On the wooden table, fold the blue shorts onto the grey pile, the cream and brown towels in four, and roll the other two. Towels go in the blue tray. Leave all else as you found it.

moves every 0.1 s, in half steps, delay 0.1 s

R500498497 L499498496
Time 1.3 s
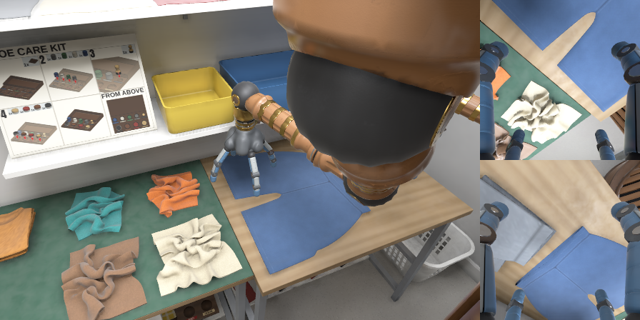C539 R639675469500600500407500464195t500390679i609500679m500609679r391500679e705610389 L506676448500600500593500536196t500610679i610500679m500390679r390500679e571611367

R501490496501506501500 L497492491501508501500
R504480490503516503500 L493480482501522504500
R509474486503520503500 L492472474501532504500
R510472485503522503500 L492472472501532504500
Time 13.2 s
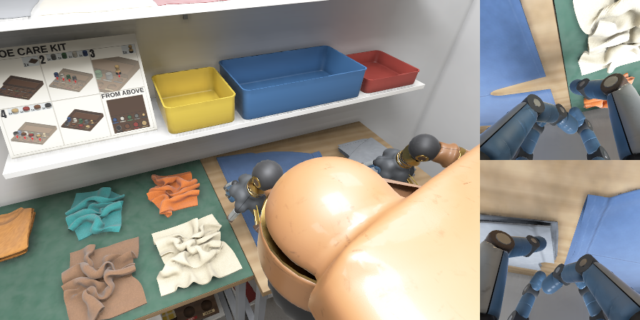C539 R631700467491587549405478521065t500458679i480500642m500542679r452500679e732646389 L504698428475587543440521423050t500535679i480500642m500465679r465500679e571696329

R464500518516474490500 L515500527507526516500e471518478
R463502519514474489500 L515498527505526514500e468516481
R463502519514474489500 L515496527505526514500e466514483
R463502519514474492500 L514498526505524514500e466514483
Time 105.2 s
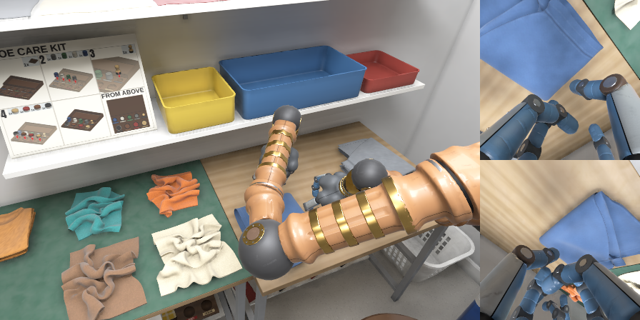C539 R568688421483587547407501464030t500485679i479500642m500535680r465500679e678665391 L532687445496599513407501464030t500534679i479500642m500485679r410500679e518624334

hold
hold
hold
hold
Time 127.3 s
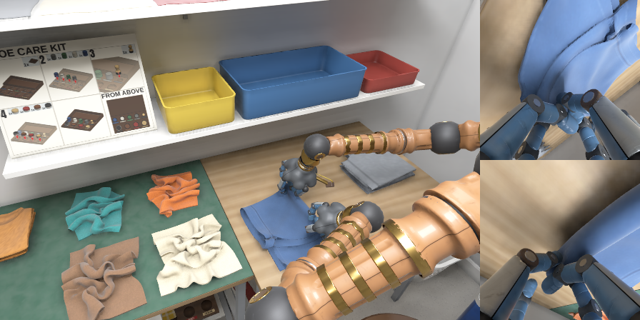C539 R551714464483595527407493465005t500492677i479500642m500517681r428500679e667643452 L568714420474581553407494464007t500506676i479500642m499479679r470501679e520635306

L501498499
hold
hold
R517498514503500500500 L517498512
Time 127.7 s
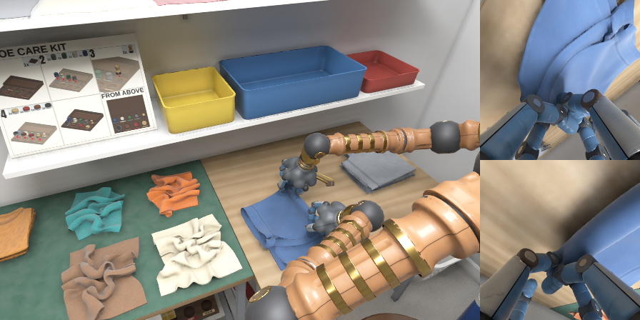C539 R551714464483595527407494465005t500493677i479500642m500517681r428500679e667643452 L568714420474581553407494464007t500506676i479500642m499479679r470501679e520635306

R532498527504500501500e527502519 L534498526501500501500
R538498533504500501500 L539498532
R538498533504500501500 L538498533501500501500
R536500532504500501500 L538498530503500500500
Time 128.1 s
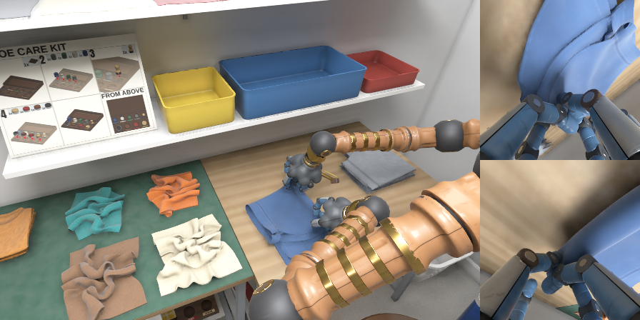C539 R557713470483594529407494464005t500493677i479500642m500517681r428500679e673644456 L574714426474580553407494464007t500506676i479500642m499479679r470501679e522641312

R536498532504500501500 L536498529
R536498532504500501500 L535498527501500501500e522536534
R536500532504502501500 L538498530e522538534
R536498532504502501500 L538498530e522534537
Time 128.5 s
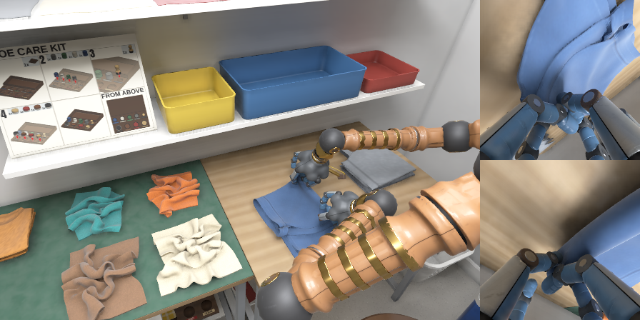C539 R565714477481593532407494464005t500493677i479500642m500517681r428500679e682646459 L581714433473580554407494464007t500506676i479500642m499479679r470501679e526649321

R536498532504500501500 L536498532503500500500e522532537
R536500532504500501500 L536498532e524530536
R535500533506502500500 L535498530501502501500e526530536
R532496536506502500500 L532496533503502503500
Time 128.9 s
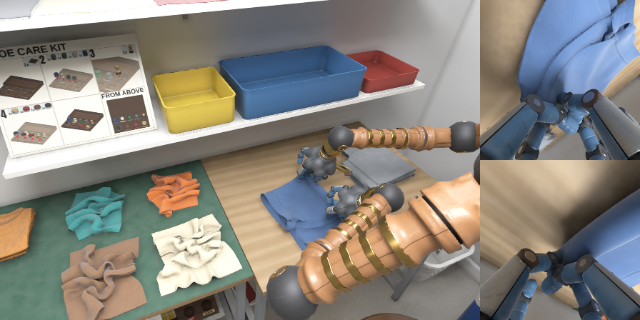C539 R572714485480591535407493464005t500493677i479500642m500517681r428500679e690649461 L589714440474579555407494464007t500506676i479500642m499479679r470501679e532656329

R528496534504500501500 L529496536
R526496539504500501500 L528496537503500500500
R526496539504500501500 L528496537503500500500
R525494537506500503500e522494512 L526496536504500501500
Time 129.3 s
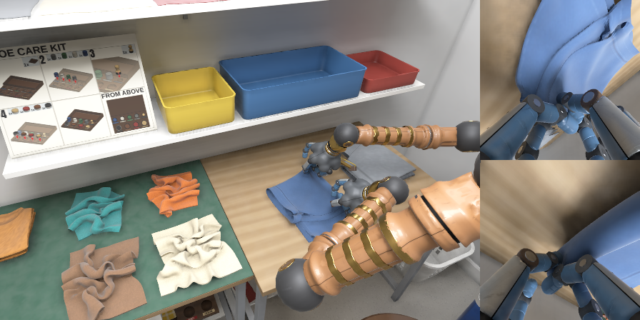C539 R578713493479590538407494464005t500493677i479500642m500517681r428500679e696649463 L595714449473578556407494464007t500506676i479500642m499479679r470502679e537662337

R526494539507502502500 L526496536
R526494539507502502500 L529494536
R526496536m500485492 L526494536503502500500
R526496536504500501500 L526496536504502501500
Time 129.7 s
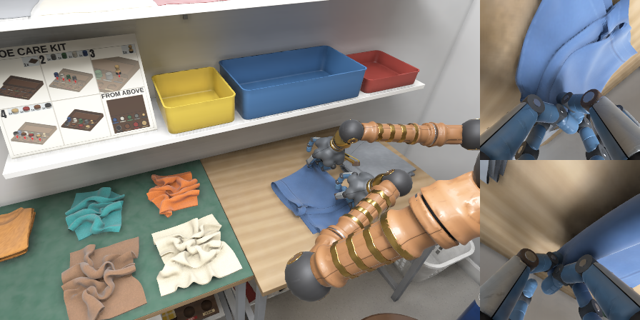C539 R583713502478588542407494465005t500493676i479500641m500518681r428500679e702649465 L600713457473577557407494464007t500506676i479500642m499479679r470502679e544667345

R526496539506500503500 L526496536e535522527
R526496539506500503500 L528494537504500501500
R526496539506500503500 L528494537
R526496539506502503500 L526494536
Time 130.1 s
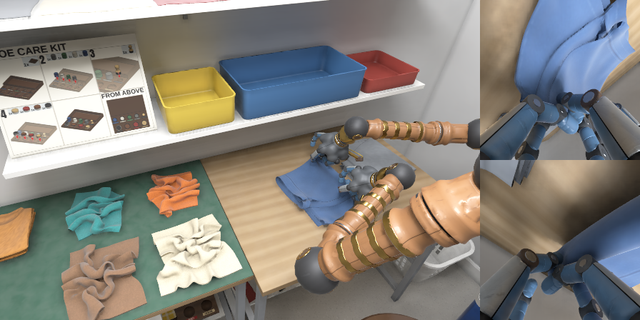C539 R589712510477586545407494464005t500494676i479500641m501518681r428500679e708649466 L605712466472576559407494464007t500506676i479500642m499479679r470502679e551671351

R525496537504502501500 L526496536504500501500
R525496537506500500500m499485492e518492510 L526496536
R526496536507500502500e520492509 L528494534504502501500
R529496533 L529494533
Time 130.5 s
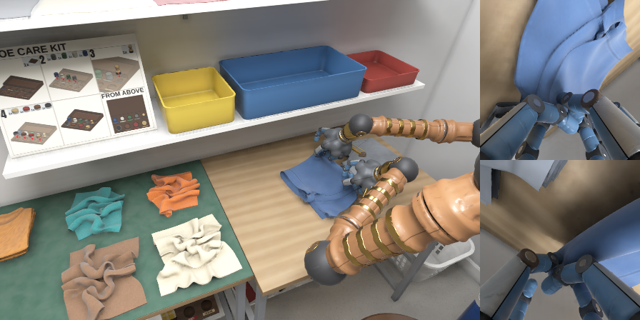C539 R594712519476584548407494464005t500494676i479500641m501518681r428500679e713648468 L611712475471575560407493464007t500506676i479500642m499479679r470502679e558674358

R532494530504500501500 L532496530
R532496530 L534496529503500500500
R531496529 L535494527
R532496530504502501500 L534494529504502501500
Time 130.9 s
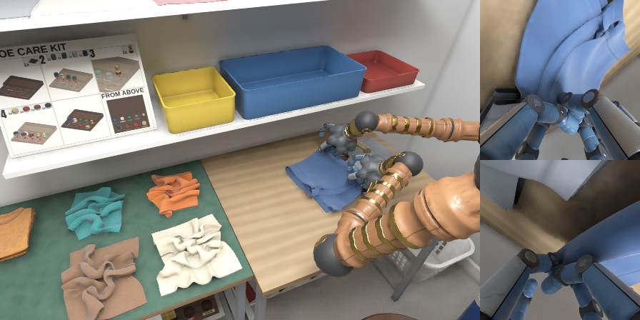C539 R601711526475583550407494464005t500494676i479500641m501518681r428500679e719648468 L617711482471574560407493464007t500506676i479500642m499479679r470502679e565676365

R532496530 L534496529
R531496529 L535496527
R531496529504500501500 L534494529504500499500m501514493
R531496529e524494505 L534494529506500500500
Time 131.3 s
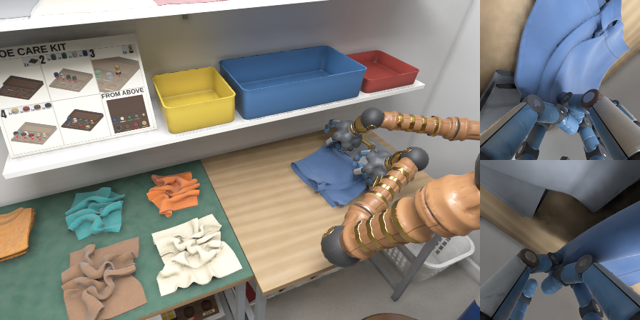C539 R608710534475582552407494465005t500494676i479500641m501519681r428500679e725648468 L625711489471573561407493464007t500506676i479500642m499479679r470502679e572677372

R529496524 L531496526
R518496516 L520496514503502500500
hold
R499496499503500500500
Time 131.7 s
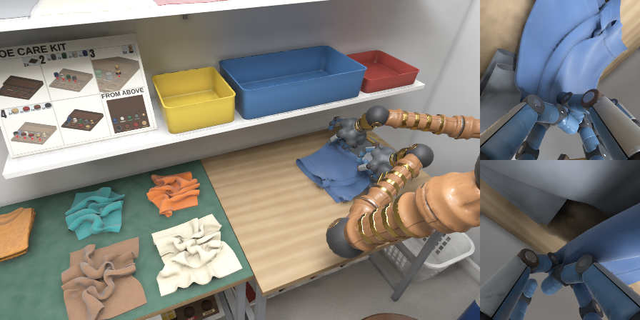C539 R613710538474581552407494464005t500494676i479500641m501519681r428500679e730647469 L630711494470572563407493464007t500506676i479500642m499480679r470502679e576676378

hold
hold
hold
hold
R513496504500500503500 L513496502499500501500
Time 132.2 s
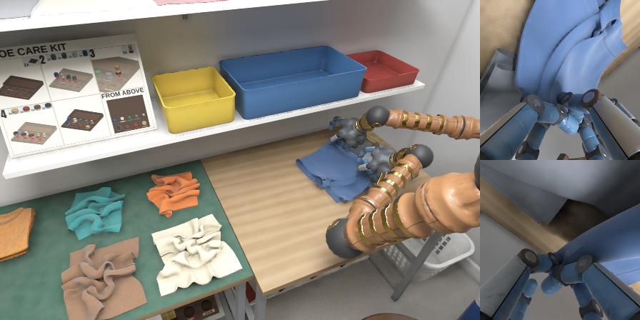C539 R613710538474581553407494464005t500494676i479500641m501519681r428500679e730648469 L630710494471572563407494464007t500506676i479500642m499480679r470502679e576676378

R525496509 L527494507500500503500
R532494510499500504500m499485492 L535494510500502503500
R534494512499500504500 L534492509499500504500m501514493
R532494510499502504500 L532492510499500504500
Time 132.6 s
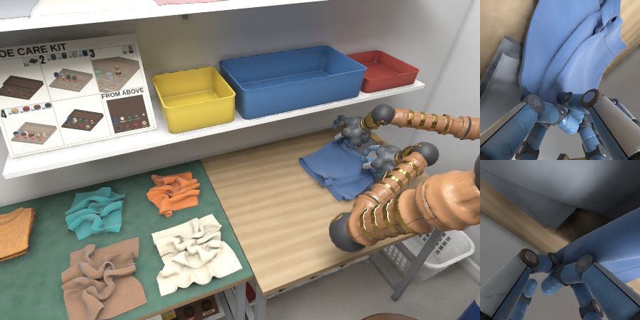C539 R619709540472581552407491464005t500494676i479500641m501519681r428500679e735648468 L635710496469572562407491464007t500506676i479500642m499480679r470502679e579675383

R531496509m499486493 L532494510500502503500
R530496510500500503500 L531494509500502503500m501514492
R530494510499500504500e525496497 L532492507500500503500
R532496510499500504500e527496496 L534494509499500504500
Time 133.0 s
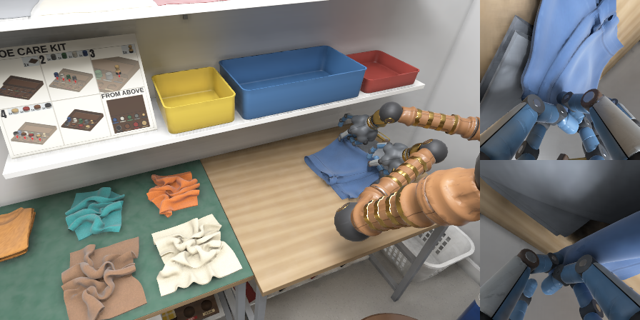C539 R626709543470580551407488465005t500495675i479500641m501519681r428500679e742649466 L642709499467572561407488464007t500506677i479500642m500480679r470501679e584673390

R532498510499500504500e526500495 L532498510499500504500
R530500510499500504500e524502493 L534500509499502504500
R530500510499500504500e523500492 L531498509500502506500
R531500509500500506500e524500490 L531498509499500504500
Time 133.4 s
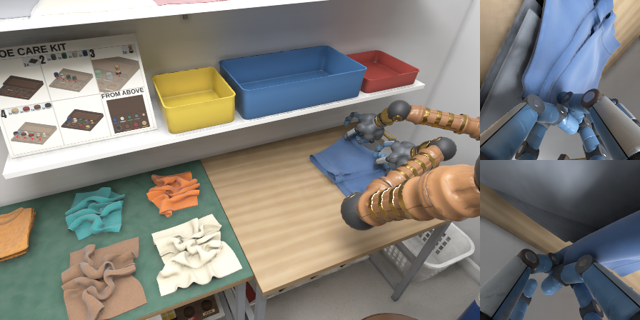C539 R633709546467580550408485465005t500495675i479500641m501519681r428500679e748649464 L649709502464571560408484465007t500507677i479500642m500480679r470501679e590670397

R531500509500500506500e524502490 L532500507499500504500
R532500510499500504500 L532498507499502504500
R530500510499500504500 L531498509499502504500
R530500510497500506500 L531498509500500503500
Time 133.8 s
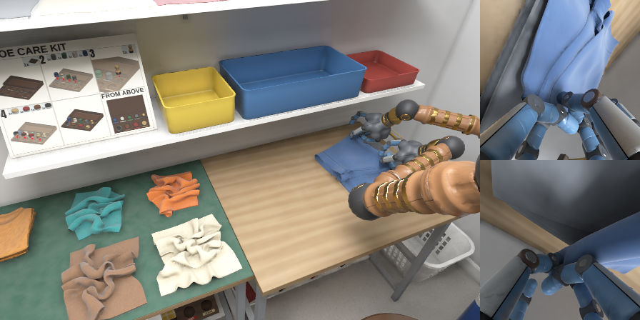C539 R640709549464579549408481465005t500495675i479500641m501519681r428500679e755650462 L656710504461571559409480465007t500507677i479500642m500480679r470501679e596667404

R531500509497500506500 L531500509499500504500
R532500510499502504500 L532500510499502504500
R531502512499502504500 L534498509499502504500
R531504512497500506500 L534500509497500506500
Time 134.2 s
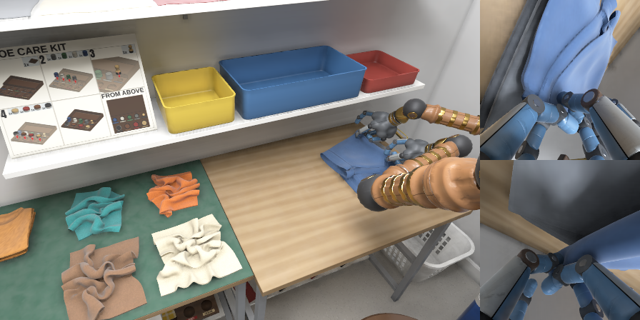C539 R647710551461579548409476466004t500495675i479500641m501519681r428500679e760650459 L663710507459570558409476465007t500507677i479500642m500480679r470501679e603663409

R532506510497500508500 L534506509497500506500
R535508510497500508500 L535508510497500506500
R534508512497500508500 L535508510496500507500
R534508512496500507500 L535506510497502508500
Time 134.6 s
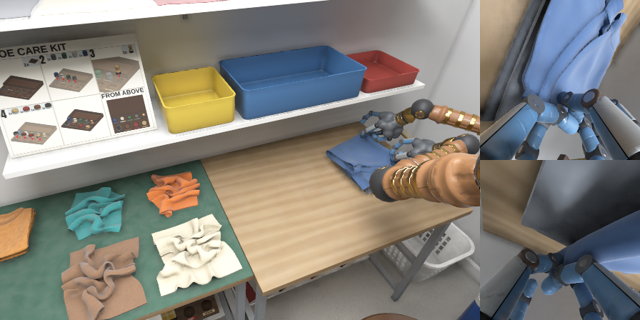C539 R654712554457578546411470466004t500495675i479500641m501519681r428500679e765650456 L671712510455569556411470465007t500507677i479500642m500480679r470501679e613659415

R534508512496500507500 L534506509497502508500
R534508512497498508500e520490497 L534508509496500507500
R532508510498500507500 L534506509497500506500
R520504506499500504500 L521502505
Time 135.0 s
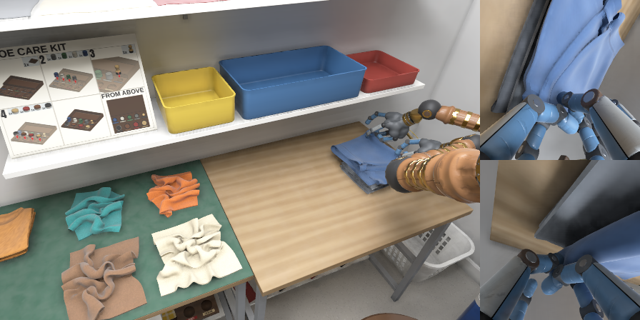C539 R662714557452576543413464467004t500495675i479500641m501519681r428500679e770649454 L679714513450568554414463466007t500507677i479500642m500480679r470501679e625653419

hold
L499498496499502499500
hold
hold
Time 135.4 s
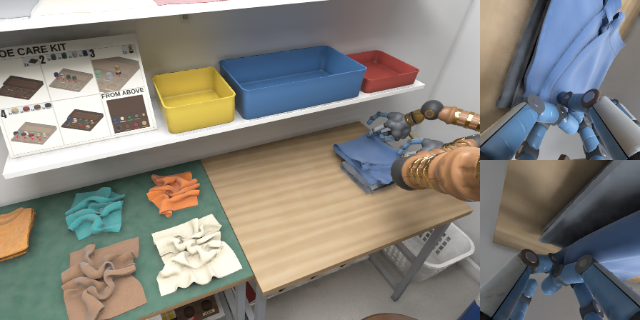C539 R663715558451576542414462467004t500495675i479500641m501519681r428500679e771649454 L680715513450568554414462467007t500507677i479500642m500480679r470502679e629652420

R504502499 L503502497
R507506499 L506508497499500499500
R507510499 L509508497
R506510497 L507508499499500499500
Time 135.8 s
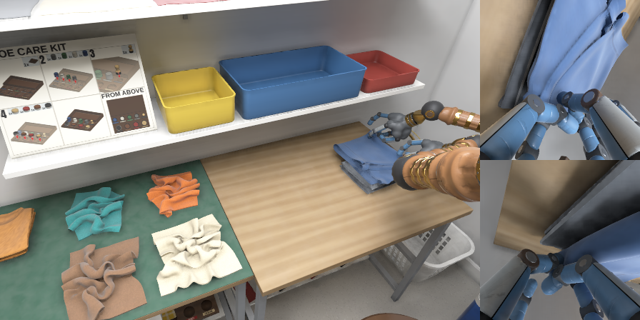C539 R665716558451576543414462467004t500495675i479500641m501520681r428500679e772649453 L681716513450568553413462467007t500507677i479500642m500480679r470501679e629652420

R503504497
L501500496500500500500
hold
hold
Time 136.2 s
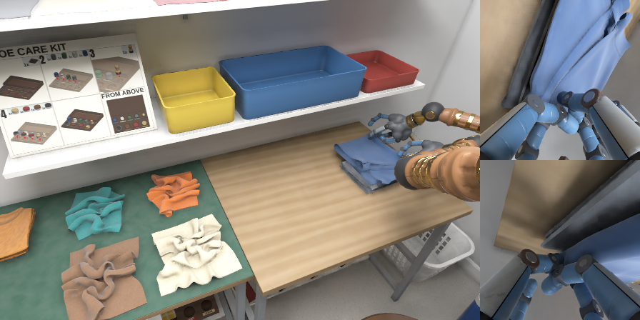C539 R665717558450576542414462467005t500496675i479500641m501520681r428500679e772650453 L682717514450569553414462467007t500507677i479500642m500480679r470501679e631651420

Lt500508502m500493500
hold
Lm500493500
Lm500493500
L499498499m501493499
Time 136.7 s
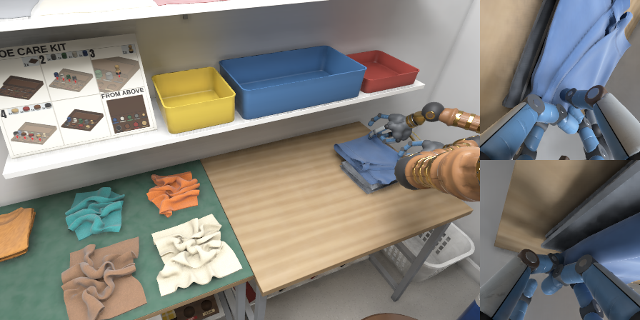C539 R665717558450576542414462467005t500496675i479500641m501520681r428500679e772650453 L682717513450569553414462467020t500514679i479500642m500475678r470501679e631651420

Lm501493499
Lm502493499
Lm502493499
Lm502492500
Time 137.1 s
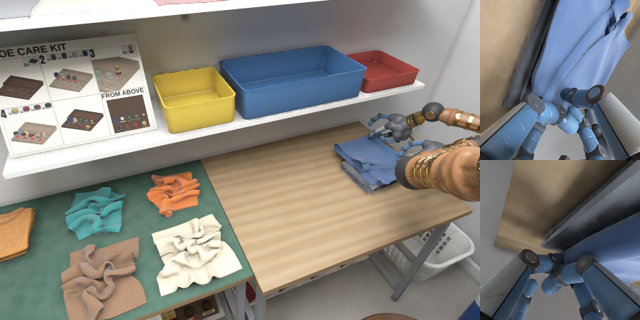C539 R665717558451576543414462467005t500496675i479500641m501520681r428500679e772650453 L682717513450569553414462467026t500515679i479500642m500470676r470500679e631651420

Lm502489502
Lm502485505
Lm502485505
Rt500495499m499495497 Lm503484504
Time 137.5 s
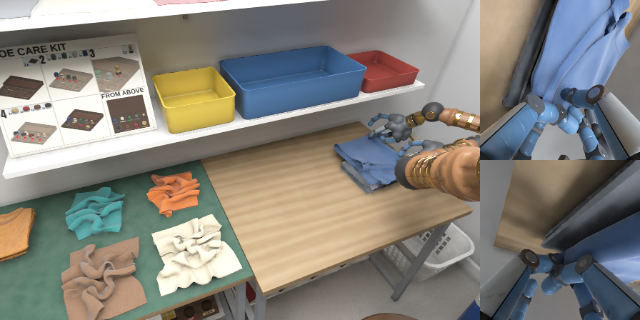C539 R665717558451576543414462467005t500496675i479500641m501520681r428500679e772650453 L682717513450569553413463467031t500515679i479500642m500464675r470500679e631651420

Rt500491500 Lm504484504
Rt500491500 Lm505484504
Rt500490499 Lm506484504
Rt500490499m500496499
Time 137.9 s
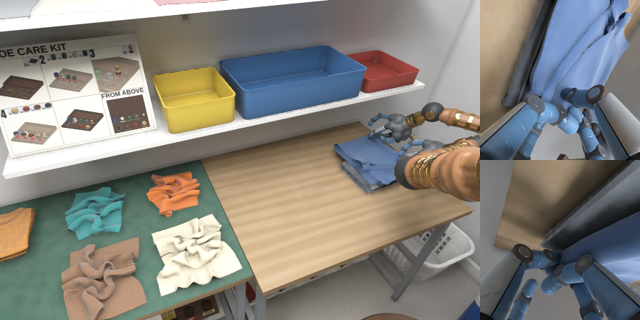C539 R665717558451576543414462467012t500487675i479500641m500519680r428500679e772650453 L682717513450569553413463467036t500515679i479500642m499460677r470500679e631651420

Rt500488501 Lm507484503
Rt500484503 Lm508484503
Rt500482504
Rt500483503 Lm509486503
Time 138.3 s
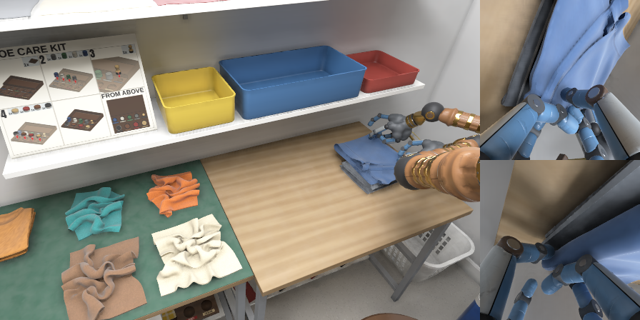C539 R665717558451576543414462467025t500472676i479500642m500517680r428500679e772650453 L682717514450569553413463466037t500515679i479500642m500458677r470500679e631651420

Lm509487503
Lm509488503
hold
Lm508489503
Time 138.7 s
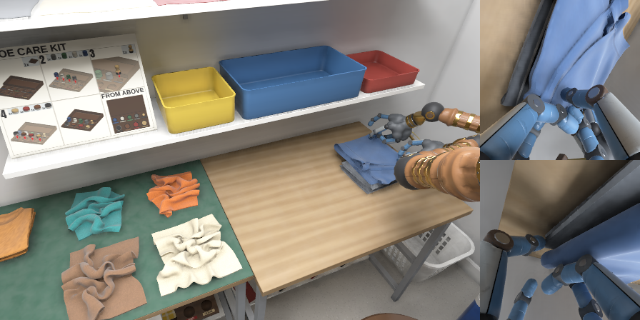C539 R665717558451576543414462467041t500455679i479500642m500516680r428500679e772650453 L682716514450569553413463466037t500515679i479500642m500458677r470500679e631651420

Lm508490503
hold
Lm507491503
R497498497 Lm507491503
hold
Lm506491503
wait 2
Le506484511
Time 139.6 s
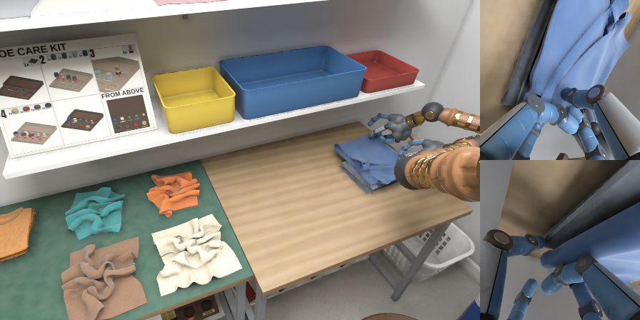C539 R665717558451576543414462467041t500455679i479500642m500516680r428500679e772650453 L682716514450569553413463466037t500515679i479500642m500459677r470500679e631651420

Le501472524
R499500499 Lm507490503e500466528
Le502466528
Lm508489503e504462527
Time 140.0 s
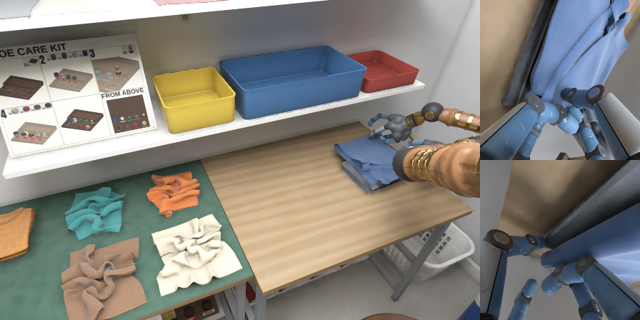C539 R665717558451576543414462467041t500455679i479500642m500516680r428500679e771650453 L682717514450568553413463466037t500515679i479500642m500459677r470500679e630647423

Le505460528
Lm509488503e507460527
Le510460524
Lm509488503e511460523
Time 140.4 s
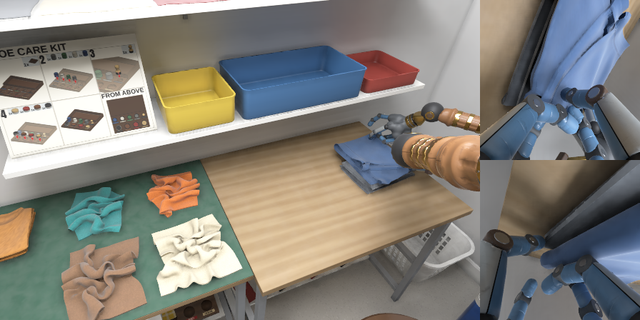C539 R665717558451576543414462467041t500455679i479500642m500516680r428500679e771650453 L682717514450568554413463466037t500515679i479500642m500459677r470500679e629639429

Le515460521
Le517460520
Le521458519
Le522458517
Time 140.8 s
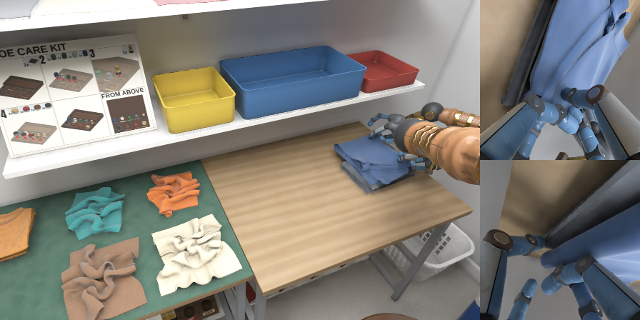C539 R665717558451576543414462467041t500455679i479500642m500516680r428500679e771650453 L682717514450568554413463466037t500515679i479500642m500458677r470500679e629630435

Lm508489503e525460514
Le525462512
R501496499 L500504497m507489503e528464509
R510492502501500496500 L508500500497500497500m507490503e524476505
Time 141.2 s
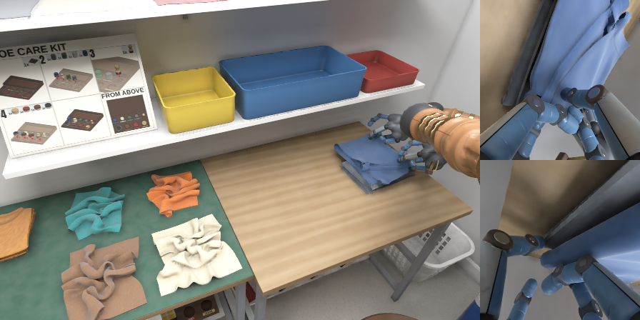C539 R665717558451576543414462467041t500455679i479500642m500516680r428500679e771650453 L682717514450568554413463466037t500515679i479500642m500458677r470500679e632620438

R520488506503500492500 L520494506499500493500
R524488507503500492500 L525490506502500493500m505490503
R524486507503500492500 L524488505503500492500m501492503
R520474500506502489500 L520474500504500487500m495501501
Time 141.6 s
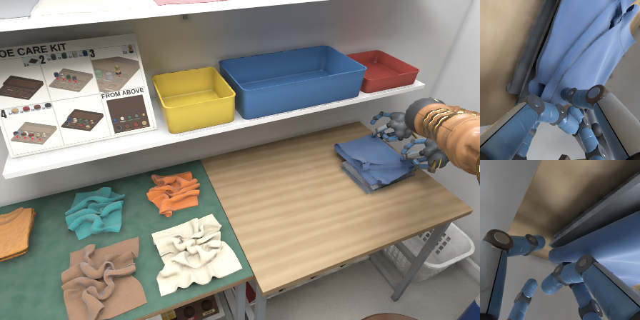C539 R670715560455577544412467466041t500455679i479500642m500516680r428500679e773648453 L687716515453570554412468466046t500515679i479500642m506450679r470500679e635616439

R516464493510502485500 L513464496504500484500m495505500
R511462492512500483500 L513460493506500483500m496506499
R510464490510500485500 L509462492506500483500
R509474483506502489500 L493470479503500489500e460484511
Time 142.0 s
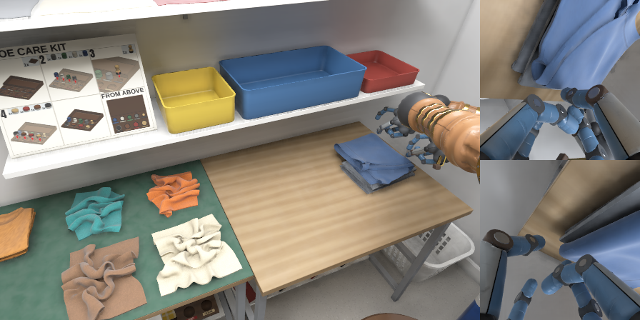C539 R674708559463579550409480465040t500455679i479500642m500515679r428500679e776646454 L691708515462573557409480465042t500515679i479500642m501453680r470500679e629613442

R509484475503502494500 L478478466500500492500e456482512
R507488470503500494500 L471480461499500493500e446490508
R506488469503498494500 L469480460497500494500e449494505
R506490469501500496500 L468482459497498494500e450492504
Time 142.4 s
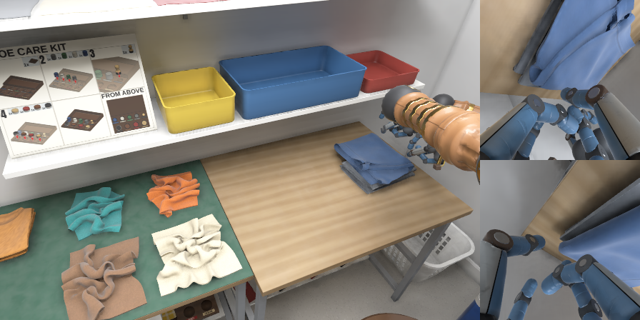C539 R676705554468579552408486465040t500455679i479500642m500515679r428500679e779646452 L687703508467575557407486465041t500515679i479500642m500454679r470500679e618609444

R507490470500500494500 L468482459497498494500
R506490469502500493500 L469480460497498494500
R507488470503500494500 L469480460497498494500
R507488470501500496500e510494496 L468480459497500494500
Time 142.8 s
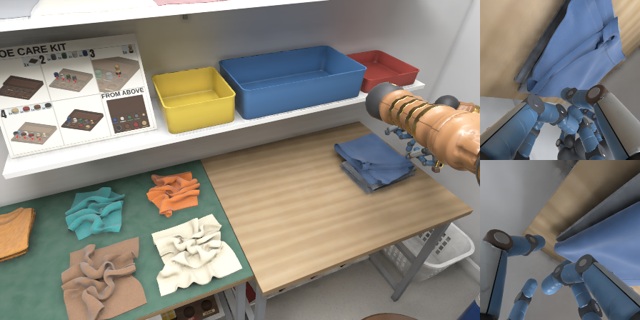C539 R678703548471579554407490465040t500455679i479500642m500515679r428500679e782646449 L680699499471578556407491465041t500515679i479500642m500454679r470500679e606608445

R507488470500500494500 L469480460497500494500
R506488469502500493500 L469482460497498494500e458492497
R506488469503500494500 L469482460497498494500e459492495
R507490470501500496500 L469482460499498496500e455492494
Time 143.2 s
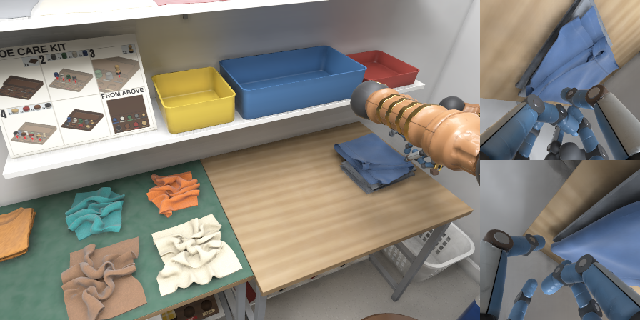C539 R680700542475579555407495465040t500455679i479500642m500515679r428500679e785646446 L673695490475580555407495465041t500515679i479500642m500454679r470500679e594606444

R507490470500500494500 L469480460499498493500
R505488470502500493500 L469480460497500494500
R506488469500500494500 L469480460497500494500
R508482465496500496500 L467484460496498496500
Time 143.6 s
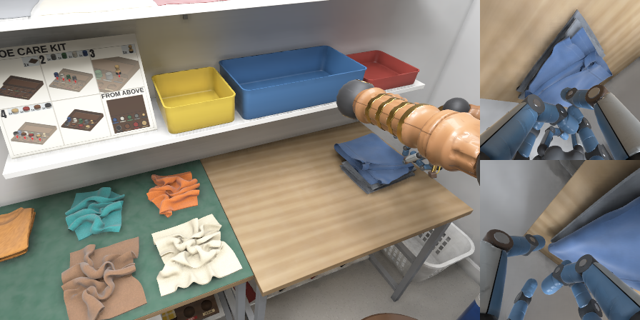C539 R682698535478580556407499464040t500455679i479500642m500515679r428500679e787646444 L667691482479582554406499465041t500515679i479500642m500454679r470500679e583604442

R509472463493500496500 L465484464493498498500e459490490
R508470462490500496500 L464484466493500498500e459484490
R508470462489500494500 L464484466493500498500
R506470460489500494500 L464484466492500497500
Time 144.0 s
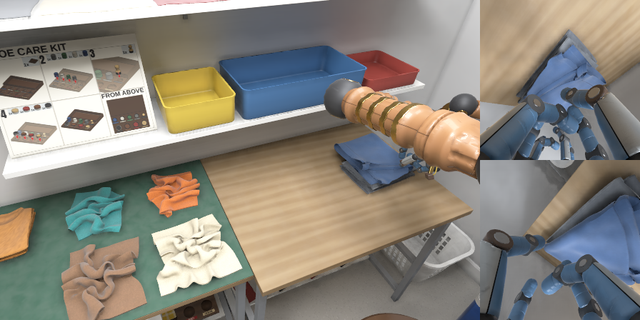C539 R684693527480583552406500465040t500455679i479500642m500515679r428500679e790643444 L659688474481584550407500464041t500515679i479500642m500454679r470500679e573602439

R506470460487500496500 L464482466492500497500
R508470462489500497500 L465484464493500498500
R508468462490500496500 L465484464493498498500
R506470460489500494500 L464484466493498498500e461486483
